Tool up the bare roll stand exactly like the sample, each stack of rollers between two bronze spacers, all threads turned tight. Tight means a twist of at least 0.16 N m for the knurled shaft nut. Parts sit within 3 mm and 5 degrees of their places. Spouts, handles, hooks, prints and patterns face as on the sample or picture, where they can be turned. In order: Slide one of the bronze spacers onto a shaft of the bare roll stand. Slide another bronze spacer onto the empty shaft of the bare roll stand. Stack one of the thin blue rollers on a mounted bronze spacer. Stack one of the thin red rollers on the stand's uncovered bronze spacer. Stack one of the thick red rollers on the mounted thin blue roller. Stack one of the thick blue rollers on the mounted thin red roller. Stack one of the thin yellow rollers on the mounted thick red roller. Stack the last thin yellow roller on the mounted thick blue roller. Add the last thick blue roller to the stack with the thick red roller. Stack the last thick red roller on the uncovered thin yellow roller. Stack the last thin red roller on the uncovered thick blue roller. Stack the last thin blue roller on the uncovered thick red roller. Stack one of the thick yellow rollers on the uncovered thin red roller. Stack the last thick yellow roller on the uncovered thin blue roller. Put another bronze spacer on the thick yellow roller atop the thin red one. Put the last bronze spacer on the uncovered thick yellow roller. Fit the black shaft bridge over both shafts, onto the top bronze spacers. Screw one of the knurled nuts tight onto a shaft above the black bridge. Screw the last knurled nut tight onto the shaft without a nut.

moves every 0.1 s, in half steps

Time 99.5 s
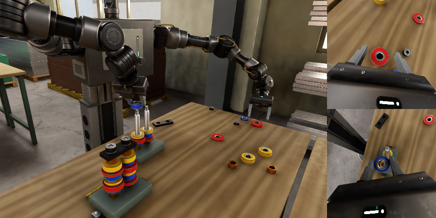C522 R478575450513582555597500477043e413499386 L624618520471567432408500539078e584536585

R500512500502502499500 L497510499
R500524500 L499522498499498498500
R500534500 L499530498
R500534500 L499530498
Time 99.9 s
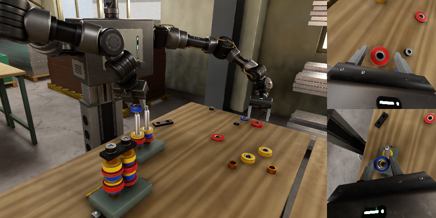C522 R478579450514582556597500476043e413502385 L624621520472567431407500538078e584538585

R500540500 L500526500
R500548500e511528496 L498522501500500500460
R500566500e515540494 L500512500498500501460
R500578500e520550497 L500504500500500500460
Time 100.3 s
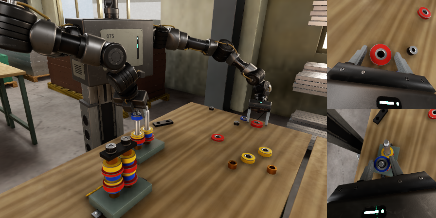C522 R478589450514582556597500476043e416508384 L624626519472567431408500538074e584542583

R498576501e515550494 L500498500500500500460
R498562501e515540499 L500498500500500500460
R498542501 L500498500500500500490
R500524500500500500513 L500498500500500500490
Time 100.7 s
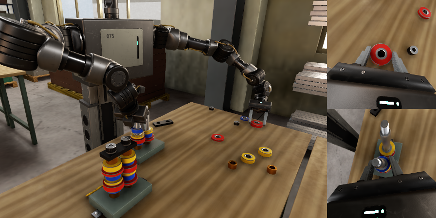C522 R478601450514582556597500476043e419516384 L624626519472567431407500538059e584542583

R498512501 L500498500500500500490
hold
hold
hold
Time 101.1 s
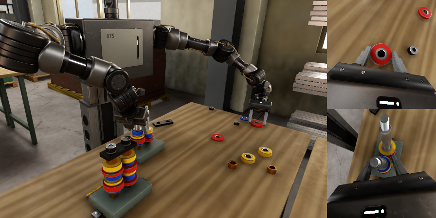C522 R478603450514582556597500476056e419517384 L624626519472567431407500538059e584542582

hold
hold
hold
L498496501
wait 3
R495486487 L492480497
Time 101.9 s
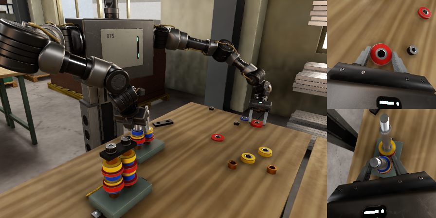C522 R478603450514582556597500476056e419517384 L624626520472567431407500538059e584542583

R490470469 L482462492500504500500
R477448447 L454442481499508498500
R462436433500500500522 L427432470500510500500
R442434426 L406430461498512501500
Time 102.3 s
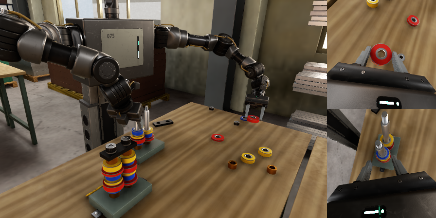C522 R473593440514582556597500476063e410511383 L614615515469567433409500542059e584534589

R431440430 L399434455498514501500
R435458448e416470504 L395444454498516501500
R449476466e440480506 L394448453500516500500
R471492485 L392452453501516502500
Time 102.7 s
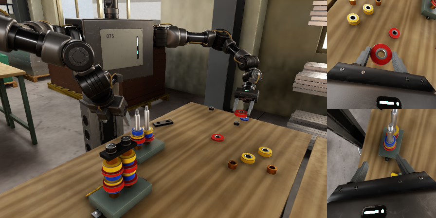C522 R462585430514582556597500476078e393505383 L594605506463567436414501551059e582528596

R490498495 L394454453501514502500e501480502
L392456453499516503500e502482493
L392458453498516501500e506484487
L392458451498516501500
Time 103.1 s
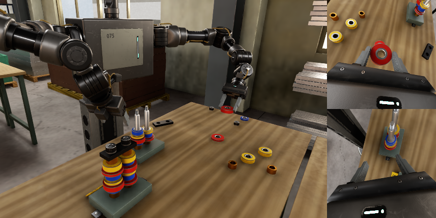C522 R461585430514582556597500476078e392504383 L573597497456567440420501559059e583524595

L390458452500516500500
L390460452500516500500
L390462452500516500500
L392462453498514501500
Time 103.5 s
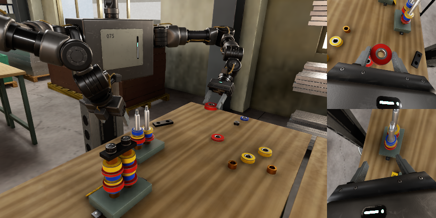C522 R461585430514582556597500476078e392504383 L552590487451568445426501568059e585523588

Re501500502 L392462453498514501500e513484433
L390462452499516503500e511480423
L390464452500516500500
L392464451500516500500
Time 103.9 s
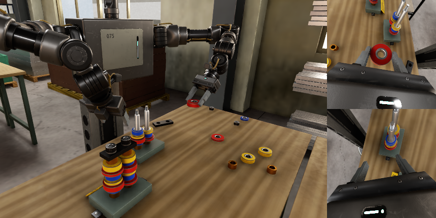C522 R461585430514582556597500476078e392504383 L531583478445567450433501575059e587519573

L392464451500516500500
L390466454501516502500e493478391
L390468454500516500500e487476387
L390470452498514501500e480478386
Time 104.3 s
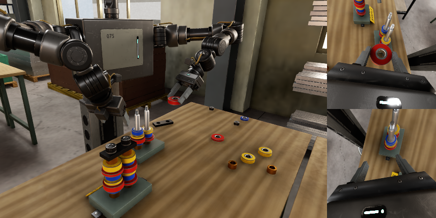C522 R461585430514582556597500476078e392504383 L510577469440568457442500581059e586515552

L387472451498516501500
L390476452499516503500
L397482456500514500500
L421496466500510500500
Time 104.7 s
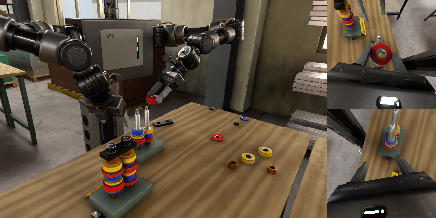C522 R461585430514582556597500476078e392504383 L489574460436568463450500587059e580513529

L447506478500508500500
L475508490
hold
hold
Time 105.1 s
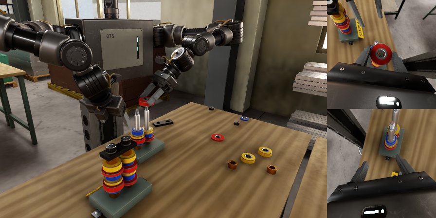C522 R461585430514582556597500476078e392504383 L484575457435567465452500588059e576514521

L501498502
hold
L498504501498500501500
L501516502e503510503
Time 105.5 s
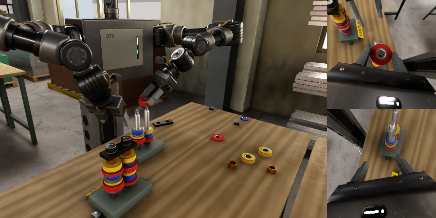C522 R461585430514582556597500476078e392504383 L484576457435567464452500588059e576514521

L501526504e503518501
L503532503e499522498
L501536502
L500544500
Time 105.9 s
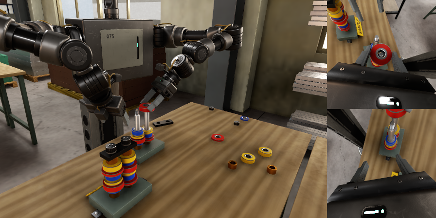C522 R461585430514582556597500476078e392504383 L484582458435567464452501588059e576519521

L500556500
L501574502
L500578500
L500568500
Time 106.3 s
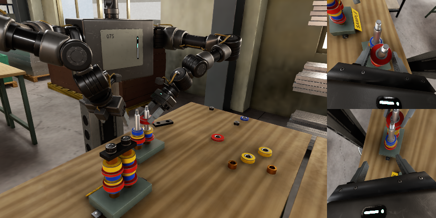C522 R461585430514582556597500476078e392504383 L484596458435567464452500588059e576530521

L500548500
L500532500e497518499
L500518500500500500513
hold
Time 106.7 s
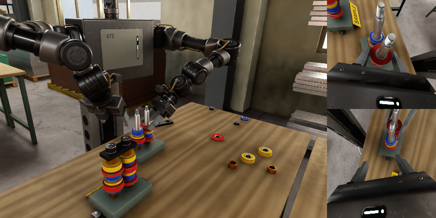C522 R461585430514582556597500476078e392504383 L484602458435567464452500588059e575535520

hold
hold
hold
hold
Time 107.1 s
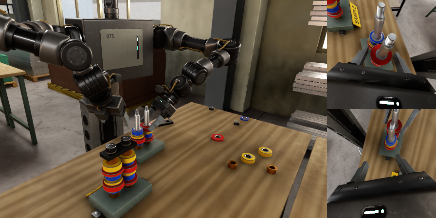C522 R461585430514582556597500476078e392504383 L484602458435567464452500588072e575535520

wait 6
L501502502
hold
hold
hold
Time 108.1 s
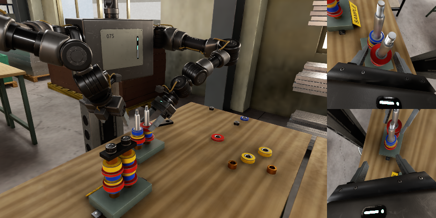C522 R461585430514582556597500476078e392504383 L484602458435567464452500588072e575535520

R518498497502502499500 L514492508
R543496494502504499500 L530484516500498500500
R580494495504508499500 L560476533500496500500
R607496500506510498500 L580474547500494500490
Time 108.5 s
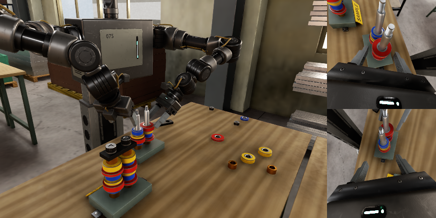C522 R471585429516581557596500473078e398505383 L491599462436567463451500587072e578533526

R622498507506512500500 L595478558500492500500
R626502516506512498500 L600484560500490500500
R626508527506514498500 L601492562500488500500e530476623
R623514537507514495500 L601494562501486502500
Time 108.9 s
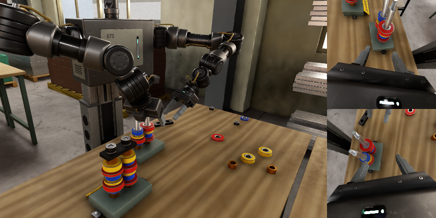C522 R495585433521578559594501465078e417508384 L511596473438567458445501583062e586528549

R618518545507514495500 L599498563501486502500
R616522552507514495500e594534526 L601502564500486500500
R611526560506514498500 L601506564500486500500
R607528566506514498500 L601508564500484500500
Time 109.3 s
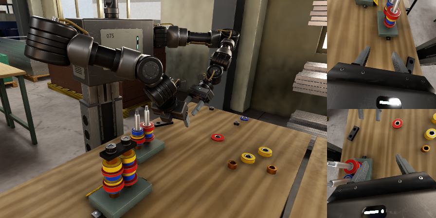C522 R517590443528575560590501457078e435515389 L530597486442566452437500577062e587526573

R601532573505514496500 L599512563500484500500
R597534574504512494500 L598512561502484499500
R594536578505512496500 L598514561502484499500
R592536578505512496500 L601514562500484500500e480496576
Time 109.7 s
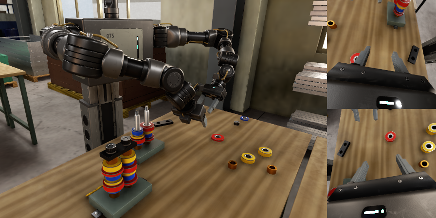C522 R536596458534572560587501450078e452524398 L550599498448567447429500570062e584526591

R591540581505514496500 L601516564500482500500e478496571
R591542581505514496500 L601516564500482500500e478494560
R590546579505512496500 L599516563500482500500e479500553
R587552576505512496500 L599518563500484500500
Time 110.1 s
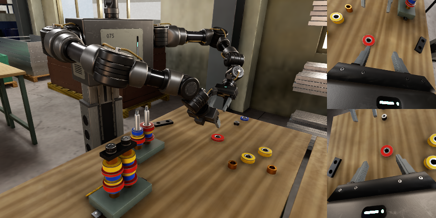C522 R553605473540569560583501444078e466534411 L569602510454566441421500561062e579526604

R583560573504512494500 L599520563502484499500
R574564566502510495500 L598520561502484499500
R552560547501508497500 L598522561500482500500
R529550525 L596524562500482500500
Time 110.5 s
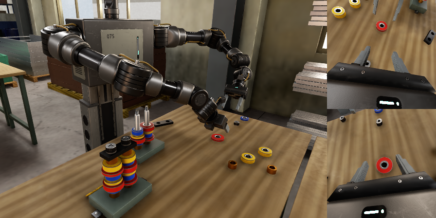C522 R566616485545567559579501439078e477545427 L589607523461566436414500552062e577527609

R512530508 L597526564499482498500
L596530562501484497500
R499502496499500498500 L592538557502484499500
L586544553502484499500
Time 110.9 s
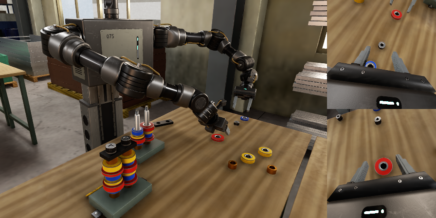C522 R567619485546567559579500439078e478547430 L607613535469567432409500542062e577529609

R499500498 L562544539500488500500
L536538523
L514524508
hold
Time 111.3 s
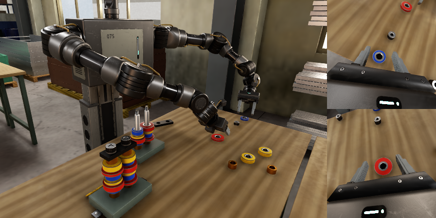C522 R567619485546567559579500439078e478548430 L614619539471566431408500539062e579533604

hold
hold
hold
R498510501
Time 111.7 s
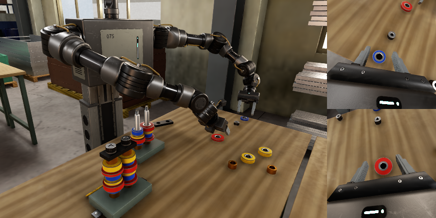C522 R567619485546567559579500439078e478547430 L614619539471567431408500539062e578533604

R498522501
R498530501
R500530500
R500526500
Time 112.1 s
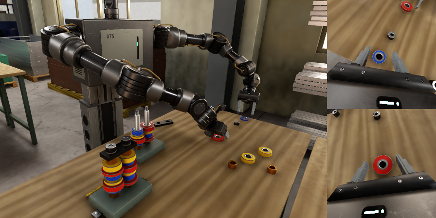C522 R567624485546567559579500439078e478551432 L614619539471567431408500539062e578533604

R500520500
R498512501
hold
hold
R500500500500500500460
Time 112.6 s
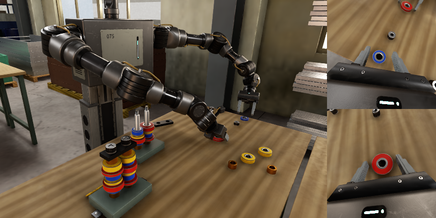C522 R567626485546567559579500439078e478552433 L614619539471567431408500539062e578533604

R500500500500500500460
R500500500500500500460
R500498500500500500460
R500498500500500500490
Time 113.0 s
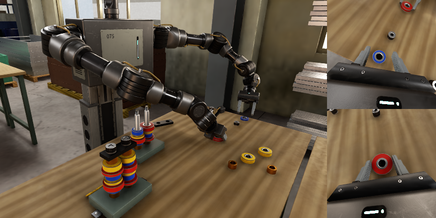C522 R567626485545567559579500439059e478553433 L614619539471567431408500539062e578533604

R500498500500500500490
R500498500500500500490
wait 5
R497498499
hold
hold
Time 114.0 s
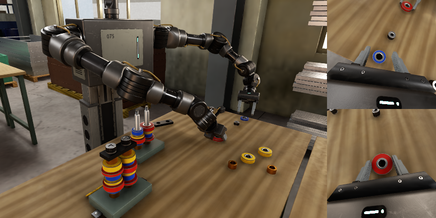C522 R567626485545567559579500439059e478552433 L614619539471567431408500539062e578533604

hold
R496478500
R490458495
R472428487500498500500
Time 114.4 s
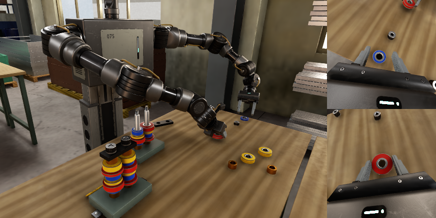C522 R566622485545567559579500439059e477550431 L614619539471566431408500539062e578533604

R452412480502496499500
R432402472502494499500
R420408469502494499500
R410414466500492500500
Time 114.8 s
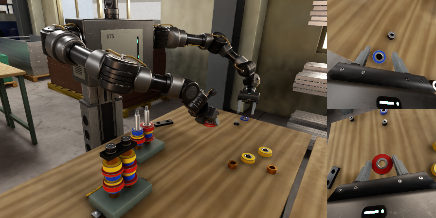C522 R553604479544567560581500441059e469539414 L614619539471566431408500539062e579533604

R405422465500492500500
R401426460500492500500
R400432461503492501500
R397434460503492501500
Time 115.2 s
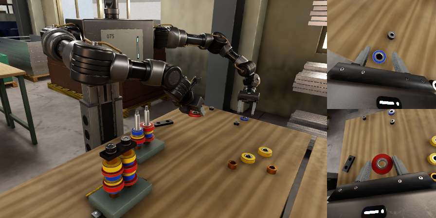C522 R534590472541567562584500445059e454529400 L614619539471566431408500539062e578533604

R394438459501492502500e411448442
R394442459500492500500e407448446
R392446458500492500500
R389452457500492500500
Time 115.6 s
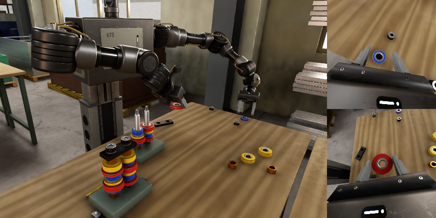C522 R514579464538567564586499449059e437519389 L614619539471566431408500539062e579533604

R389458455501492502500
R387464455501492502500
R384468454503490501500
R385480456502492499500
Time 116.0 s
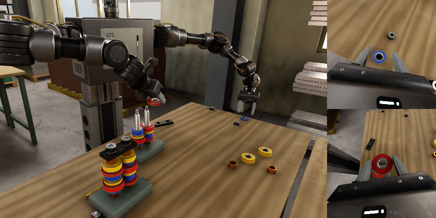C522 R492573455535567566589500454059e415515383 L614619539471566431408500539062e579533604

R391492456500492500500e383490491
R418510469e412498495
R450524481501496502500e453510501
R480522493e480512497
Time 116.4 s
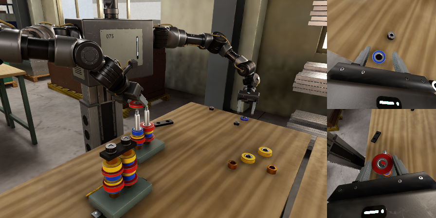C522 R478575450533567567590500456059e397514382 L614619539471567431408500539062e579533604

R494510496
hold
hold
hold
